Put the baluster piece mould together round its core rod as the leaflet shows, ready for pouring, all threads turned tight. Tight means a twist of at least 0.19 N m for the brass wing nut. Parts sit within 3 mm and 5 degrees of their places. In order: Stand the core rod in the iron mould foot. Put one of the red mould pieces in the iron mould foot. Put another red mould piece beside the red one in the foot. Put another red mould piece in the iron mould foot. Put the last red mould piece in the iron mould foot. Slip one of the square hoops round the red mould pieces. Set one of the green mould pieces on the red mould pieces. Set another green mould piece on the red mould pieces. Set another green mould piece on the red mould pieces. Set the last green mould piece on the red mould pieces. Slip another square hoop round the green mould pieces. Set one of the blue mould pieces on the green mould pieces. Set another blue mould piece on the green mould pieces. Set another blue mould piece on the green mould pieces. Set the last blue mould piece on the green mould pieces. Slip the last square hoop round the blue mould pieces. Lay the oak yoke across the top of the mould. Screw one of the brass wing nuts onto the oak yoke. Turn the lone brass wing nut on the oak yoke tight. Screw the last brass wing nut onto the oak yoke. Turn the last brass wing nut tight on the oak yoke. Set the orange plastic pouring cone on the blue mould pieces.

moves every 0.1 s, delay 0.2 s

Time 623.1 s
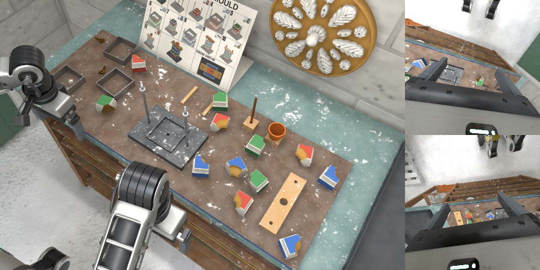C557 R477680309500600500413500549110e453659250 L413690379501600500413501550110e346656361

hold
R500498500 L500498500
R500494500e500494500 L500494500e500494500
R500488500e500487499 L500488500e500486500
R500482500e500481499 L500482500e500481500
R500478500e500479501 L500478500e501480500
R500475500e499478502 L500475500e502480500
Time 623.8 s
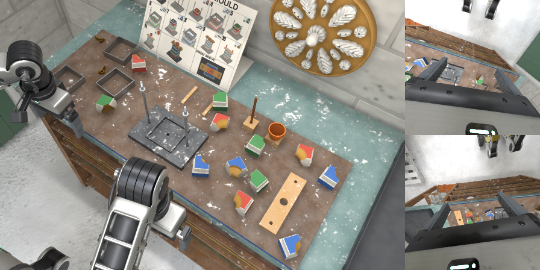C557 R477675309500600500413500549110e453656250 L413686379501600500413501550110e346653361

R500475500e499478502 L500476500e502480500
R500478500e500479501 L500479500e501480500
R500480500e500480500 L500480500e500480500
R500480500e500480500 L500480500e500480500
R500481500e500481499 L500481500e500480500
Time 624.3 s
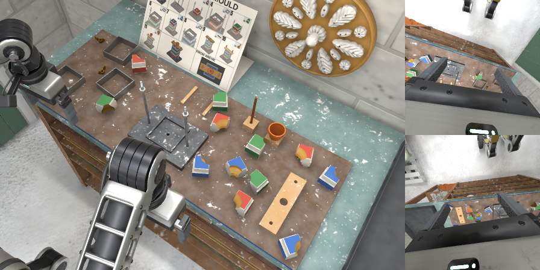C557 R477662309500600500413500549110e452644251 L413673379501600500413501550110e347642361

R500481500e500481499 L500481500e500480500
R500481500e500480499 L500480500e500480500
R500481500e500480499 L500480500e500480500
R500480500e500480500 L500480500e500480500
R500480500e500480500 L500480500e500480500
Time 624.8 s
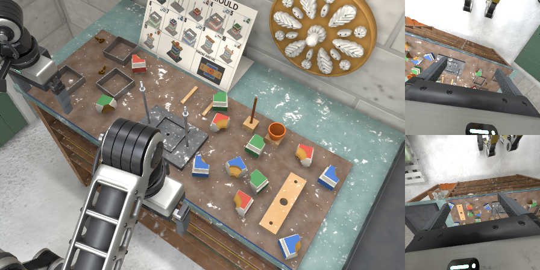C557 R477651309500600500413500549110e452633251 L413662379501600500413501550110e347631361

R500480500e500480500 L500481500e500480500
R500481500e500481500 L500481500e500480500
R500483500e501481499 L500483500e499480500
R500487500e502483497 L500487500e497480501
R500493500e501490497 L500493500e498487501
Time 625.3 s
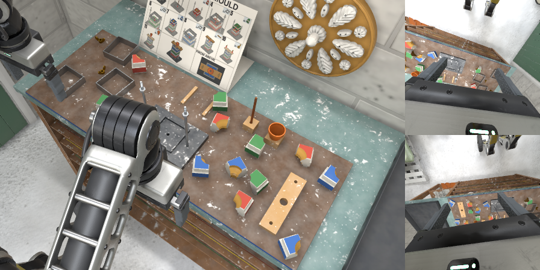C557 R477640309500600500413500549110e452622251 L413651379501600500413501550110e347620361

hold
hold
hold
hold
B501500499
B507500494
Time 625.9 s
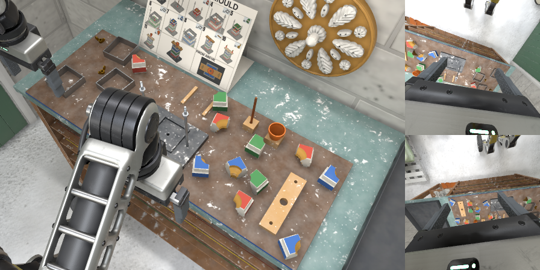C557 R477638309500600500413500549110e453617250 L413649379501600500413501549110e346614361

B519500485
B532499474
B543499464
R502501501 B552498457
L501500500 B558497453
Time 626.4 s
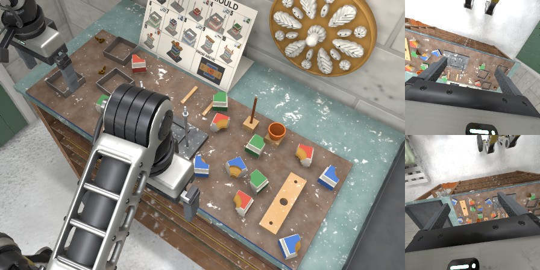C557 R482638311501600500416500554110e455617252 L423649384501600500416501555110e353614368

B561497451
B560498451
B556498453
B549498459
B540498467
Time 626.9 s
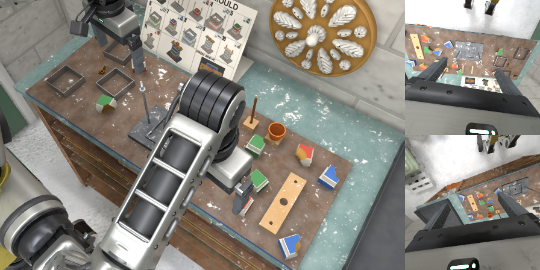C557 R503638315500600500427500569110e464617262 L458649399500600500428501569110e385614394

B529499476
B516500486
B504500499
B499500513
B498500527
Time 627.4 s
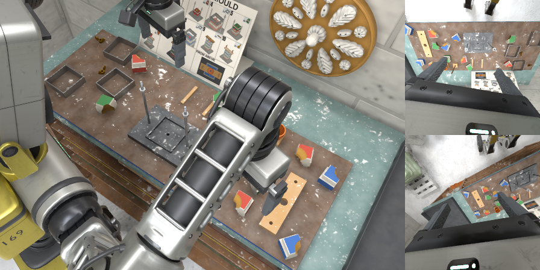C557 R514638316500600500434500575110e471617268 L477649403500600500435501576110e407614408

R501500502 L500500502 B500500541
R501500503 B501500553
R500500502 L499500502 B501500561
B500500567
B500500570
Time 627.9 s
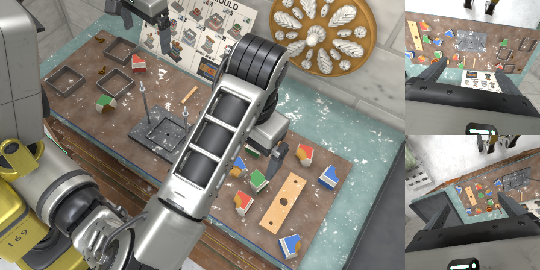C557 R515638332500600500424500565110e478617277 L466649413501600500424501565110e398614408

B500500570
R500500501 B500500566
B500500559
B500500550
R500500499 B500500538
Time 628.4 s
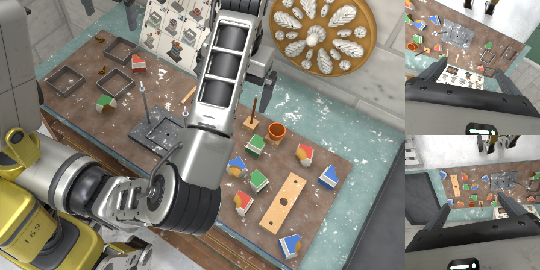C557 R512638363500600500410500543110e491617300 L444649428501600500410501543110e380614406

L501500499 B500500524
R501500498
hold
hold
hold
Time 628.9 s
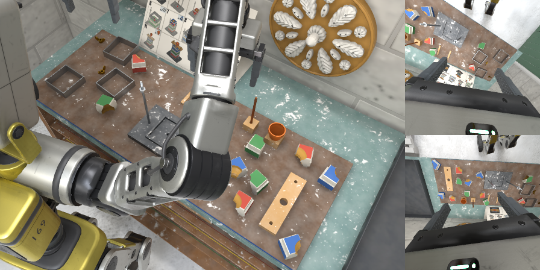C557 R509638374500600500406500534110e495617312 L434649432501600500406501534110e371614403

hold
hold
L501500500
hold
hold
hold
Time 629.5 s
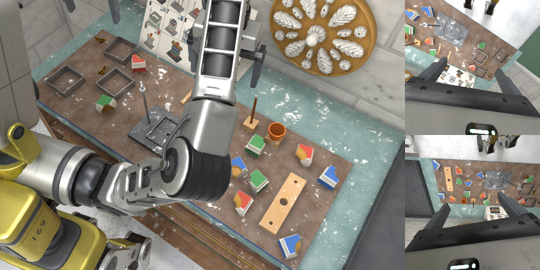C557 R509638373500600500406500534110e495617311 L435649432501600500406501534110e372614403

hold
R502501498
R504502496501501501500
R507504493502503502500
R510506491503504502500e503507487
R512509489504504503500e503509484
R513511487505504504500e506513482
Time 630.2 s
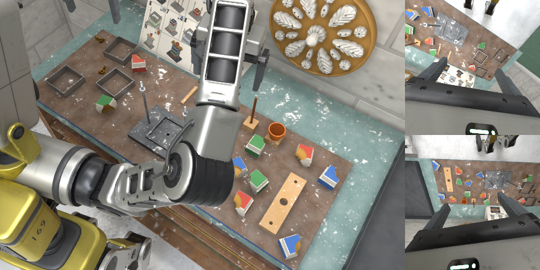C557 R511639372499600502407498536110e497619309 L435649432501600500406501534110e372614403

R514514486505505504500e508517480
R515518485505505505500e509520479
R514522486506504506500e511523479
R513525489507504507500e512526479
R511528492507503508500e513529482
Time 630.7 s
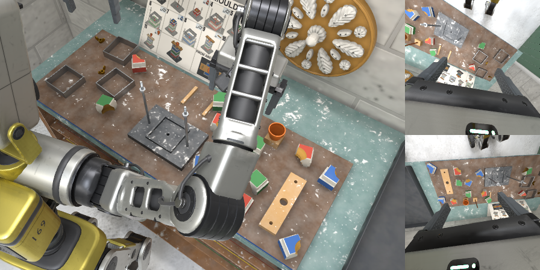C557 R518646364492599512411487543110e500627299 L435649432501600500406501534110e372614403

R508531495506502509500e514532485
R505534500506500509500e514534488
R500535506507498509500e515535492
R495535512507496509500e516536496
R490533517506495508500e517536502
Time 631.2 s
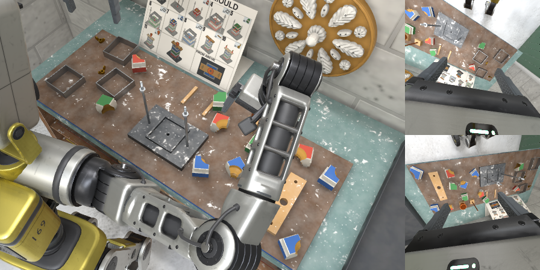C557 R523663361477594525416468544110e508644289 L435649432501600500406501534110e372614403

R485531521505493507500e517535507
R482529523504491507500e518534513
R483528522502490504500e518531519
R485526521500490501500e516526521
R485523520498489499500e516521526
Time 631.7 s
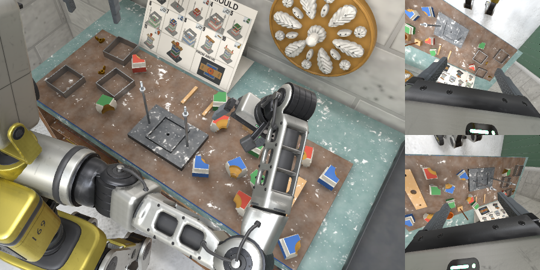C557 R517681371460586532418451530110e517664292 L435649432501600500406501534110e372614403

R484519520497488497500e515515530
R484516520497487495500e513510531
R485513519497487493500e511506532
R485509519497488491500e509501532 Le500499499
R486506517497489489500e506497530
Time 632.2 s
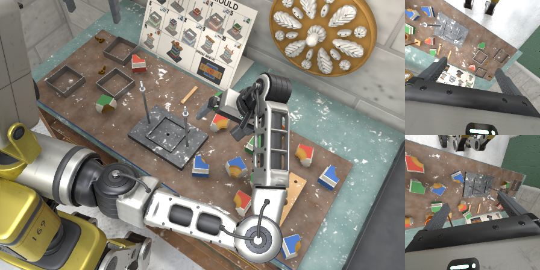C557 R509693382457588519412454512110e525674306 L435649432501600500406501534110e372614403

R487504517497489487500e504491530
R490503515497491488500e503489526
R493500511498492488500e501488522
R494499509498493488500e500487520
R496498508499494489500e499487516
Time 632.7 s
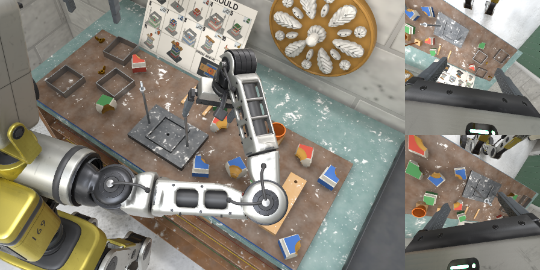C557 R502696392473596506404473495110e529671323 L435649432501600500406501534110e372614402

R498498507499495490500e498487515
R499498506499496491500e498488512
R499498504499497492500e498489509
R499498503499498494500e498490506
R500498502500498496500
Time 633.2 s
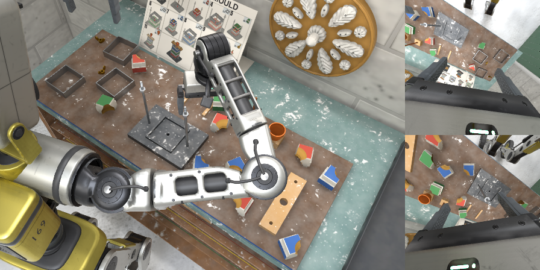C557 R500695396493600501401493485110e528664332 L435649432501600500406501534110e372614402

R500498501500499498500
hold
hold
hold
R508503505500505500460 L501509507500500500460
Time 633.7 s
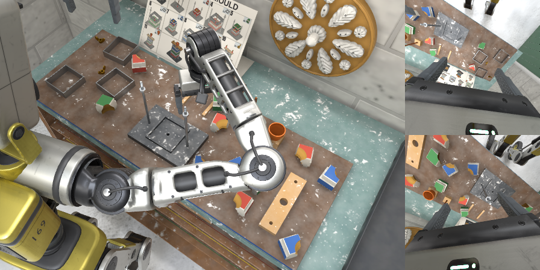C557 R500694397500600500402500482110e528661334 L435649432501600500406501534110e372614402

R517505511500513500460 L502520515501499500460
R528509520500526500460 L504534525504497501463e499509516
R538512526500538500460 L505545533509494501500e499512519
R544514529500544500470 L506551536512491501500e499513519
R546514530500542500500 L505553536515489500500e502512515
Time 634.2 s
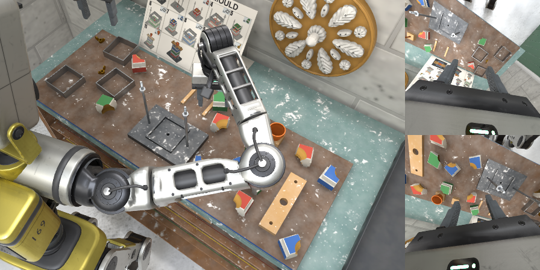C557 R509697403500600500401500512044e528662336 L436660440500600505405498531058e372616407

R547515531501527499500 L505554536516488499500e504514515
R546517530501511499500 L505554535517488499500e506518518
R539523526 L505554535518489499500e509522520
R530528520 L505553535518489498500e511527520
R517524511 L505553535517489497500e512534522
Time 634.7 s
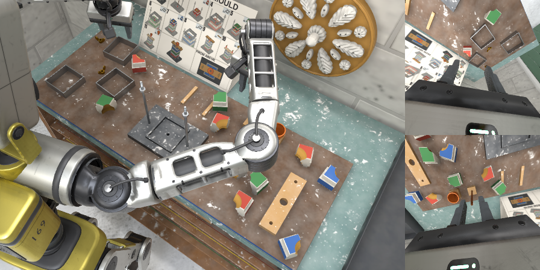C557 R534706419499600500419499559028e526662347 L439690460496595532401493508058e374625417

R507515505 L506552536516490496500e512541523
R502507502 L506551537513492496500e512546523
L506551536510495497500e512550520
L505551531506497499500e512550514
L504548524e509547509
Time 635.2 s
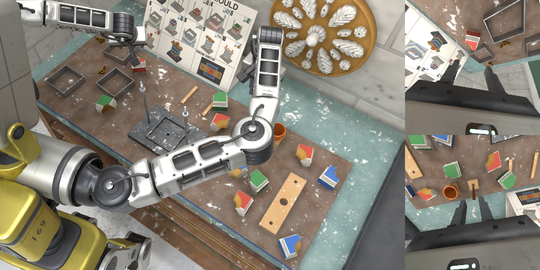C557 R540715424500600500419499558028e525665353 L442719480493583555401499489058e381645429

L503535514501500499500e504534506
L501521506e501521504
L500509503e500508501
Le500502500
hold
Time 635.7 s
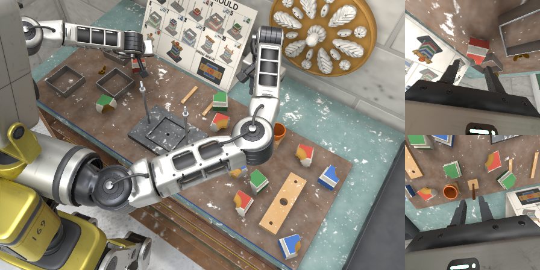C557 R540715424500600500419500558028e525665353 L444738488493581558401500488058e385667434

hold
R499509502
R499518503
R499524502499500500500
R499524501
